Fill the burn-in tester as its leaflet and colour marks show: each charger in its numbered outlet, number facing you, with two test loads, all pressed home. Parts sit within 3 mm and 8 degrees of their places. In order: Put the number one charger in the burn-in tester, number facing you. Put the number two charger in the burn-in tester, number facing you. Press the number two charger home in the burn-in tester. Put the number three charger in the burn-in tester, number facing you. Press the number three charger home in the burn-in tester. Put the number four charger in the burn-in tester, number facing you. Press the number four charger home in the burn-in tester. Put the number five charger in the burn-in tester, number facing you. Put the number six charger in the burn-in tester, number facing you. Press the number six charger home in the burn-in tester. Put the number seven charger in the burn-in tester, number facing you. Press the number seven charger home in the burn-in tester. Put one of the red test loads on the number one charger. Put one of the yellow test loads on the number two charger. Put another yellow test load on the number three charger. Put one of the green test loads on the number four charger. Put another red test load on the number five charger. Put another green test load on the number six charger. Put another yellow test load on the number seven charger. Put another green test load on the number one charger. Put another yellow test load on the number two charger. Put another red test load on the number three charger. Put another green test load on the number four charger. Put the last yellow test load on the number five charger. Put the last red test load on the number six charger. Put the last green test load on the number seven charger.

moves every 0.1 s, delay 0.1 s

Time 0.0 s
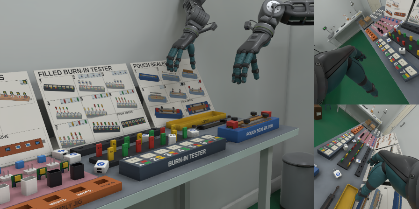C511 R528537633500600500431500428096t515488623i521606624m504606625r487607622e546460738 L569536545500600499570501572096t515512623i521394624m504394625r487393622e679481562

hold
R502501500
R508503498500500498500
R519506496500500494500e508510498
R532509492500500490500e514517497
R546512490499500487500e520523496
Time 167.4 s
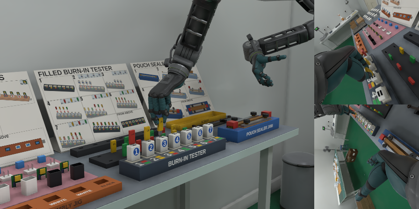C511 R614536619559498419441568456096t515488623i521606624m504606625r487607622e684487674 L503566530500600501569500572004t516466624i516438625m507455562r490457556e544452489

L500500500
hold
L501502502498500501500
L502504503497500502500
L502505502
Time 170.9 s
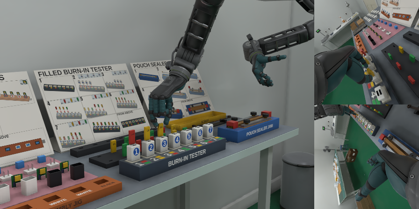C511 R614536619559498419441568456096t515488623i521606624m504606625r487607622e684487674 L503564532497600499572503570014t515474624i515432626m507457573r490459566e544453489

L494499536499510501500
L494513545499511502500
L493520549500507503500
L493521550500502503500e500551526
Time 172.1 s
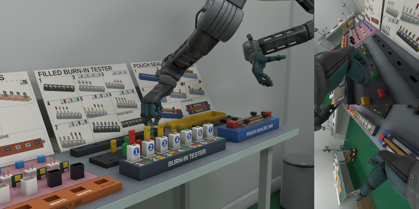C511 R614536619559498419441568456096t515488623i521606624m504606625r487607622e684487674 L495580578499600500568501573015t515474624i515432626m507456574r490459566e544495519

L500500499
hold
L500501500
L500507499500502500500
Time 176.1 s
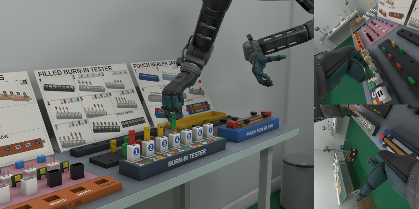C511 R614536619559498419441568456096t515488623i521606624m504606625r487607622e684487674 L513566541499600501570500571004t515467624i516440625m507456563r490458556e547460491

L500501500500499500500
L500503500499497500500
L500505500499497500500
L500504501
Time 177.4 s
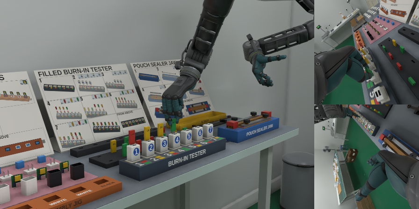C511 R614536619559498419441568456096t515488623i521606624m504606625r487607622e684487674 L513569540499600502568499573005t516467624i516440625m507455562r490457556e548462491

L501504500
L501504501
hold
L501502500
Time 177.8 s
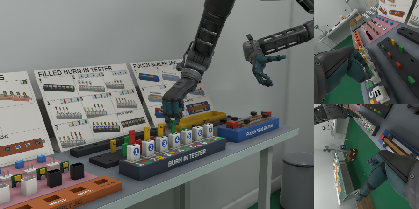C511 R614536619559498419441568456096t515488623i521606624m504606625r487607622e684487674 L513570540498600503569499572005t516467624i516440625m507455562r490457556e548463491

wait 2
L501501500t501492498i500508498
L500500500t499500500i500500501
Lt500502500i500498500
Lt500504500i500496500
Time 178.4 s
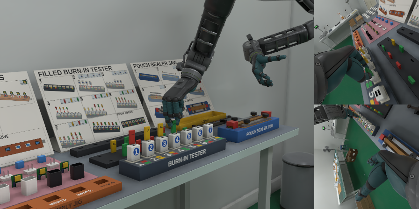C511 R614536619559498419441568456096t515488623i521606624m504606625r487607622e684487674 L513570540498600503569499572007t515469624i516438626m507455562r490457556e548462491

Lt500506500i500494499m500500502r500501502
Li499494499m500501507r500502506
Lt500503500m499500507r500503507
Lm499500506r500502507
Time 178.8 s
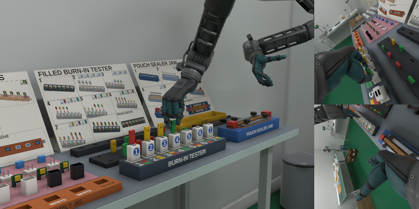C511 R614536619559498419441568456096t515488623i521606624m504606625r487607622e684487674 L513570540499600503569499573014t515474624i515433625m507456566r490458559e548462491

Lm499501505r500501505
L500499500i500501500m500501504
L500492501m500501503
L498486503m500500502
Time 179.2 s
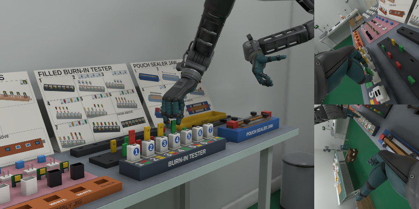C511 R614536619559498419441568456096t515488623i521606624m504606625r487607622e684487674 L513569541498600503569499573015t515474624i515431625m506457573r490460565e548462491

L489495511500500501500
L479509520500499501500
L473519528500499500500
L472521529
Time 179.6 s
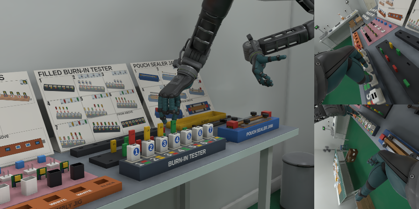C511 R614536619559498419441568456096t515488623i521606624m504606625r487607622e684487674 L506571548498600503568499573015t515474624i515432625m506457574r490460566e548470495

L474520525499500499500e494535525
L478518522498500499500
L484515516
L491513510499501500500
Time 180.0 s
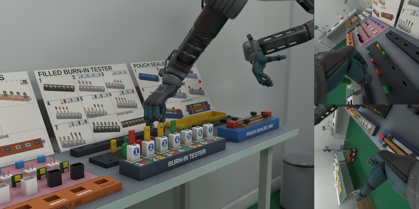C511 R614536619559498419441568456096t515488623i521606624m504606625r487607622e684487674 L496578557499600501568500573015t515474624i515432625m506457574r490460566e546482504

L496508504
hold
hold
hold
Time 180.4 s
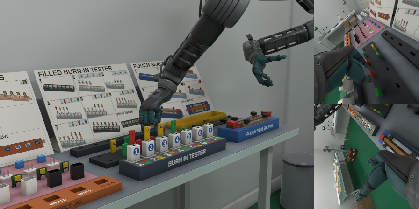C511 R614536619559498419441568456096t515488623i521606624m504606625r487607622e684487674 L495580558499600501569500573015t515474624i515432625m506457574r490460566e546484506

hold
L501507499500500499500
L501514498t500497500i500503500
L501517499
L501515500t499500500i500501500
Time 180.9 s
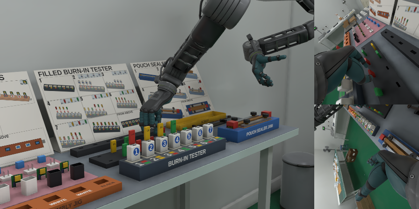C511 R614536619559498419441568456096t515488623i521606624m504606625r487607622e684487674 L496585557500600501569499573012t515473624i515433625m506457574r490460566e546486507

L500509500t500496499i500503499
Lt500499500i500501500
Lt500495499i500504499
Lt500498501i500501501
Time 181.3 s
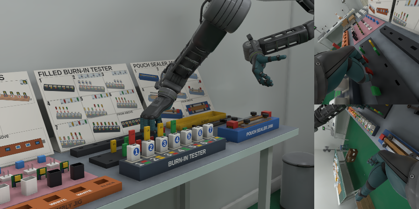C511 R614536619559498419441568456096t515488623i521606624m504606625r487607622e684487674 L496587557500600501569499573009t515470624i516435625m506457574r490460566e547487508

Lt500497501i500502501
Lt500498501i500502501
Lt500495500i500505500
Lt500494500i500506500
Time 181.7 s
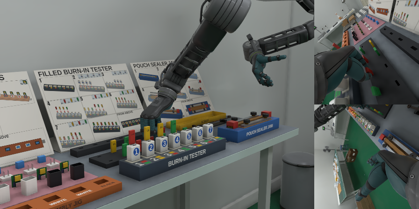C511 R614536619559498419441568456096t515488623i521606624m504606625r487607622e684487674 L496587557500600501569500573006t515468625i516437626m506457574r490460566e547487508

Lt500495498i500505498
Lt501490496i502510496m500500498r500499498
Lt502484494i503516494m500500497r500500497
Lt502483494
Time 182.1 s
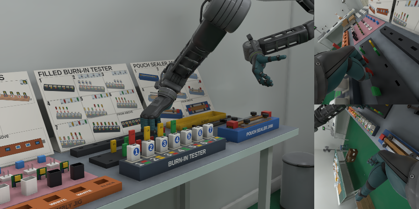C511 R614536619559498419441568456096t515488623i521606624m504606625r487607622e684487674 L496587557500600501569500573004t515467624i516439625m506457572r490459564e547487508

Lm500500497r500500497
Lm500500497r500500497
Lt501485495m500500497
Lm500500497r500499497
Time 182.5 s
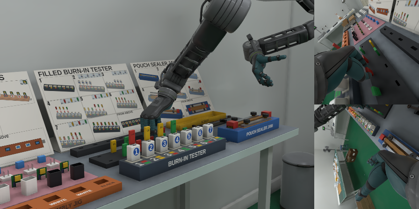C511 R614536619559498419441568456096t515488623i521606624m504606625r487607622e684487674 L496587557500600501569500573003t515466624i516438625m506457569r490460560e547487508

L500498500
L501490500t502485495m500500497r500499497
L505480499
L518473495m500500497r500499498
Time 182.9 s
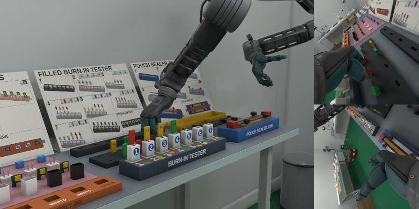C511 R614536619559498419441568456096t515488623i521606624m504606625r487607622e684487674 L496583557500600501569500573003t515466624i516439625m506456566r490459557e547485506

L533471491e503475478
L542470489
L542470489m500499499r500499499
L539471490
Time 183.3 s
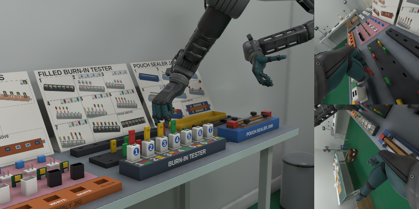C511 R614536619559498419441568456096t515488623i521606624m504606625r487607622e684487674 L512571554500600501569500573003t515466624i516439625m506456564r490457556e549474497

L535476491
L525488494
L515500497
L506504498
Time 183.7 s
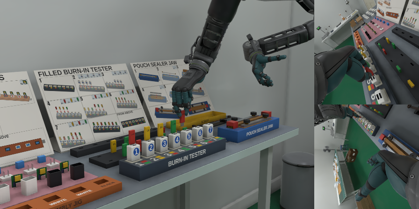C511 R614536619559498419441568456096t515488623i521606624m504606625r487607622e684487674 L522565551500600501569500573004t515466624i516439625m506455563r490457555e550468493

hold
hold
L500500500
hold
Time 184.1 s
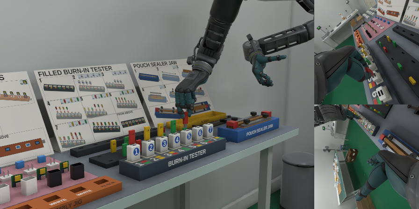C511 R614536619559498419441568456096t515488623i521606624m504606625r487607622e684487674 L523565551500600501569499573004t515466624i516439625m506455563r490457555e550469493

L500503501498496501500
L500506502497493501500
L501506503498494501500
L500504500
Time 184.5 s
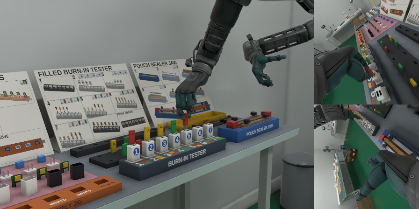C511 R614536619559498419441568456096t515488623i521606624m504606625r487607622e684487674 L523567551499600498564502577004t515466624i516439625m506455563r490457555e551473495

L500503499
L500503500
hold
hold
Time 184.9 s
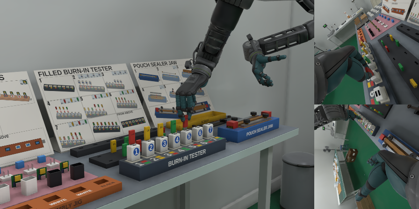C511 R614536619559498419441568456096t515488623i521606624m504606625r487607622e684487674 L523568551499600498563503577004t515466624i516439625m506455563r490457555e552474495

hold
L500502500501500500500
L500504500502501499500
L500505499502501499500
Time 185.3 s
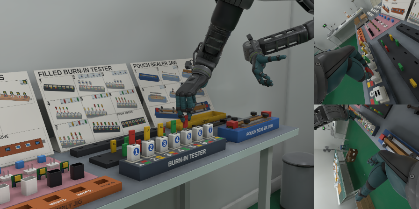C511 R614536619559498419441568456096t515488623i521606624m504606625r487607622e684487674 L523569551499600499564501577004t515466624i516438625m506455563r490457555e552474495

L500504500
L501503500
L501502501
L501502500
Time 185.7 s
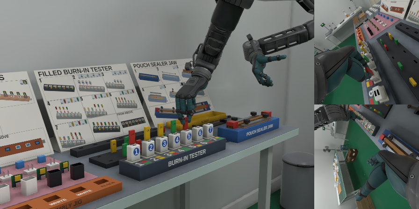C511 R614536619559498419441568456096t515488623i521606624m504606625r487607622e684487674 L523570551499600500564501577004t515466624i516439625m506455563r490457555e552474495

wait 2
L501501500t502492498i501508498
L500500500t500500501i500501500
Lt500502500i500498500
Lt500504500i500496500
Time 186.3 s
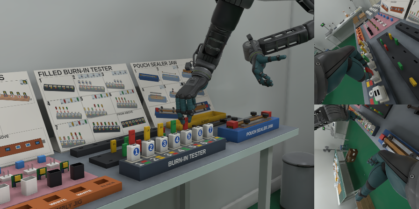C511 R614536619559498419441568456096t515488623i521606624m504606625r487607622e684487674 L523570551500600500564500577007t515468625i516437626m506455563r490457555e552473495

Lt500506499i500494499m500500502r500501503
Lt500506500m500501505r500501505
Li499498500m500500506r500501506
L500498501m500500506r500501505
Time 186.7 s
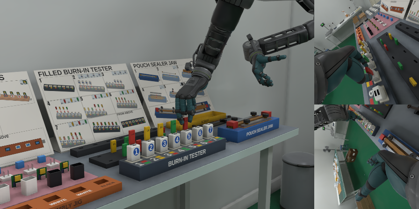C511 R614536619559498419441568456096t515488623i521606624m504606625r487607622e684487674 L523570551500600500564500577015t515474624i515432625m506456568r490458561e552474495

L500491501m500500503r500501505
L497486502m500500502r500502504
L488495510500501500500m500500502r500501503
L479510521500502500500m500500502e495520514
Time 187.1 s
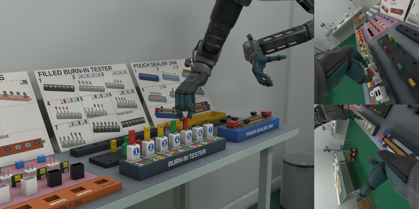C511 R614536619559498419441568456096t515488623i521606624m504606625r487607622e684487674 L520568554500600500565500576015t515474624i515432625m506456571r490460565e551473495

L473520528501503500500m500500502
L471521528m500500502
L474520524500502500500
L478518522m500500502
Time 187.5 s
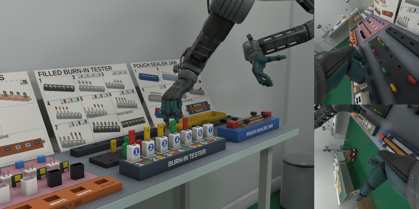C511 R614536619559498419441568456096t515488623i521606624m504606625r487607622e684487674 L509576564500600500567500574015t515474624i515432625m507456573r490460566e549485505

L484515516
L490512510500501500500
L496508504
hold
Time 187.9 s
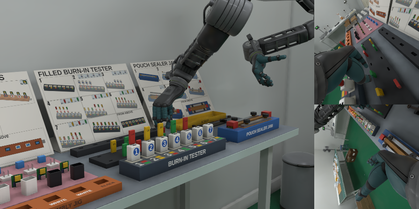C511 R614536619559498419441568456096t515488623i521606624m504606625r487607622e684487674 L505580568500600500568500573015t515474624i515432625m507457574r490460566e548490510

hold
hold
L500506499500501501500
L501513499t500499500i500501500
L501517499t500494499i500505499m500500499
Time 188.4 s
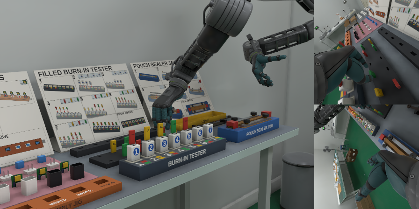C511 R614536619559498419441568456096t515488623i521606624m504606625r487607622e684487674 L505583568499600500569500573015t515474624i515432625m507456574r490460566e549491511

L500515499500501500500t500497500i500503500m499500500
L500509500t501494499i501505499m500500499
L500503500t500501500i500499500m500500501
Lt500495499i500505499m500500499r500500499
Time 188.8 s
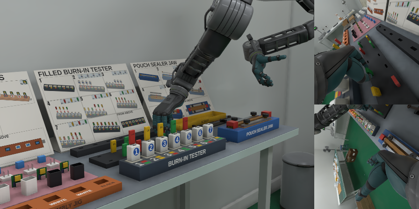C511 R614536619559498419441568456096t515488623i521606624m504606625r487607622e684487674 L505587568499600500569500572007t515469624i516437625m506457574r490460566e550493512

Lt500498501i500502501m500500501r500500501
hold
Lt500500499i500500499r500500501
Lt501494497i501506497m500500498r500500498
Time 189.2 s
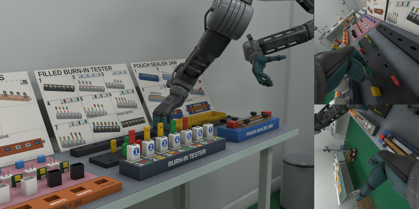C511 R614536619559498419441568456096t515488623i521606624m504606625r487607622e684487674 L505587568499600500569500572006t515468625i516437626m506457574r490460566e550493512

Lt501488496i502512496m500500497r500500497
Lt501487496i502512496r500500497
Lm500500497r500500497
Lt501487496i501512496m500500497r500500497
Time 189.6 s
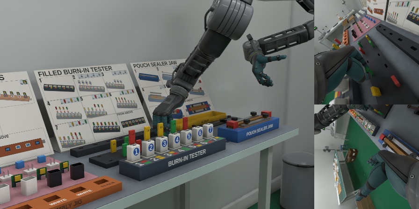C511 R614536619559498419441568456096t515488623i521606624m504606625r487607622e684487674 L505587568499600500569500572004t515467623i516439624m507457572r490460564e550493512

Lm500500497r500500497
Lm500500497r500500497
hold
L500498500m500500497r500499497
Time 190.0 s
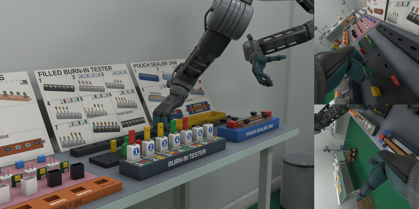C511 R614536619559498419441568456096t515488623i521606624m504606625r487607622e684487674 L505587568499600500569500572004t515467623i516439624m507456568r490460559e550493512

L501489500e496494495
L505480498m500500497r500499498e496488489
L518473495501503500500e500483481
L533471491501505500500m500499498r500499499e506478476
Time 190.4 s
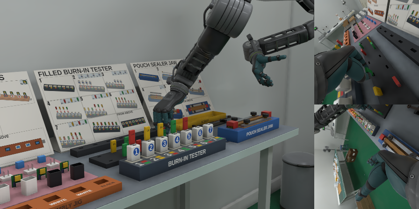C511 R614536619559498419441568456096t515488623i521606624m504606625r487607622e684487674 L507582567499600500569500572004t515467623i516439624m507456565r490459557e549488508

L543470489500504500500e508477476
L543470489e507479479
L540472490500499500500e507483483
L535476491500497500500e506487488
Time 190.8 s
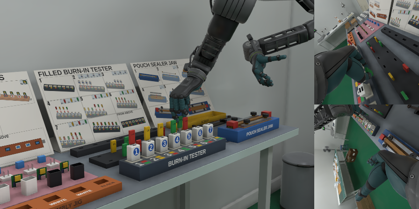C511 R614536619559498419441568456096t515488623i521606624m504606625r487607622e684488674 L523569563499600501573500569004t515467623i516439624m507455564r490458556e552479499

L526488494499497500500
L515500497499498500500
L507504499
L502502499500499499500
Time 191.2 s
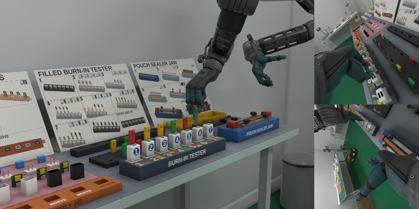C511 R614536619559498419441568456096t515488623i521606624m504606625r487607622e684487674 L533565561498600500570501571004t515467623i516439624m507455564r490458556e554478497

hold
hold
L499504501499498500500
L498507501499496500500
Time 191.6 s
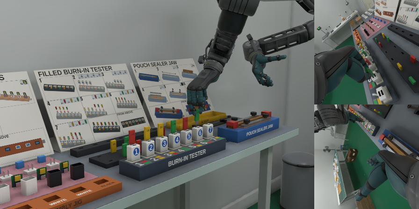C511 R614536619559498419441568456096t515488623i521606624m504606625r487607622e684487674 L533566561499600500569501572004t515467623i516439624m507455564r490458556e554479498

L499507502
L499505500
L500503500
L500503500
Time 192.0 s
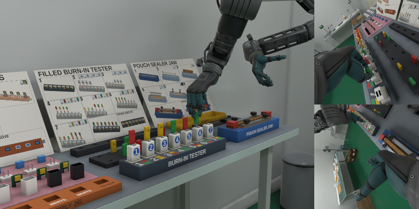C511 R614536619559498419441568456096t515488623i521606624m504606625r487607622e684487674 L533568561499600499567501574004t515467623i516439624m507455564r490458556e555481499

hold
hold
hold
L500502500501500501500
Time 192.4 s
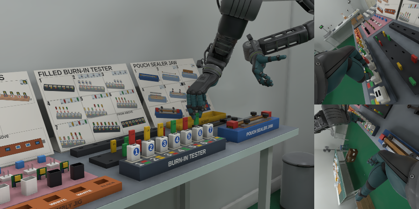C511 R614536619559498419441568456096t515488623i521606624m504606625r487607622e684487674 L533569561499600500567501574004t515467623i516439624m507455564r490458556e555481499

L500504500
L500505500501500500500
L500504500
L501503500
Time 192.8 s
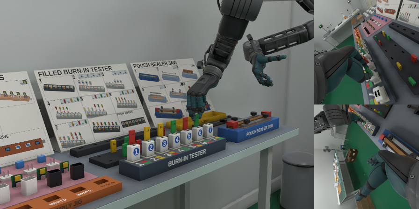C511 R614536619559498419441568456096t515488623i521606624m504606625r487607622e684487674 L533570561499600501567500574004t515467623i516439624m507455564r490458556e555481499

hold
L501502500
hold
hold
hold
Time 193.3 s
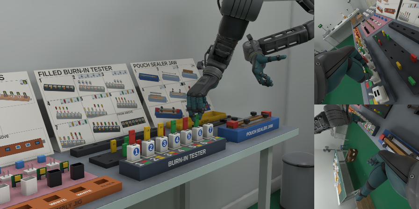C511 R614536619559498419441568456096t515488623i521606624m504606625r487607622e684487674 L533571561499600501567500574005t515467623i515438624m507455563r490457556e555482499

L500501500t501491497i501509497m500500499r500499499
Lt500497499i500503499r500499500
Lt500501500i500499500m500500501r500501500
L500501500t500503500i500497500m500500501r500501501
Lt500503500i500497500
hold
L500498500t500502500m500500502r500500502
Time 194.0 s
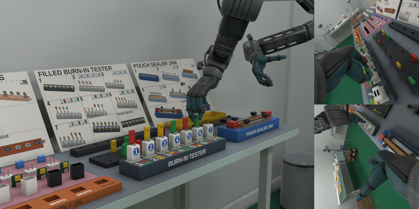C511 R614536619559498419441568456096t515488623i521606624m504606625r487607622e684487674 L533571561499600501567500574010t515470623i515435624m507455564r490458557e555482499

L500491500t500503501i500498501r500501505
L499482501m500501504r500502506
L497478506500502501500t500503501m500503505r500501506
L493480515501504502500i499499500m500502505r500501504
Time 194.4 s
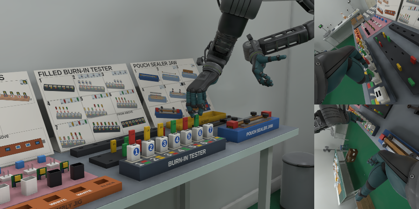C511 R614536619559498419441568456096t515488623i521606624m504606625r487607622e684487674 L532564563498600501569501573013t515473624i515433625m507457569r490460564e554480498

L488496526502505502500m500501504r500500503
L484512535502506502500i500499500
L482521541501504502500m499500502e497533531
L482521541501502502500m499499502e496532535
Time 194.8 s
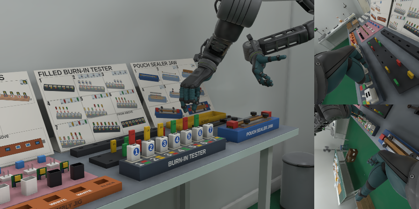C511 R614536619559498419441568456096t515488623i521606624m504606625r487607622e684487674 L526567575496600503573501569014t515474624i515432625m507458572r490460566e553489506

L481521541501499501500e496531538
L482521539500497499500
L482519537499497497500m500499501
L484516532498497496500
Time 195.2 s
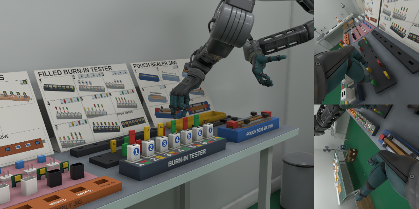C511 R614536619559498419441568456096t515488623i521606624m504606625r487607622e684487674 L518576592496600503571501571014t515474624i515432626m506457573r490460566e552501522

L489514522498498497500
L494512514499499498500
L498508506
hold
